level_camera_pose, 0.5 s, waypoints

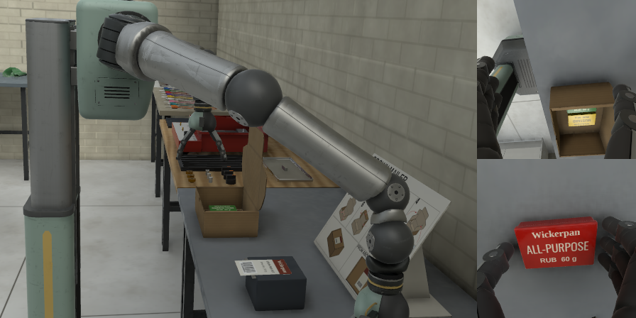R 276 590 916, 0 100 0, -88 0 48, 99, tips 0 -59 145, 23 57 147, 0 57 147, -23 57 147. L -100 462 1879, 1 100 -9, 100 -1 -2, 126, tips 0 76 145, 23 -74 147, 0 -74 147, -23 -74 147. Base. Camera 1415, 1 24 97, 100 -5 0
R569648479500600500412500548099t500500500i500500500m500500500r500500500 L475616720501600491600499498126t500500500i500500500m500500500r500500500 B500500500

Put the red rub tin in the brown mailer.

R569648479501600500412501548089t500506500i500495500m500496500r500495500 Li500500501
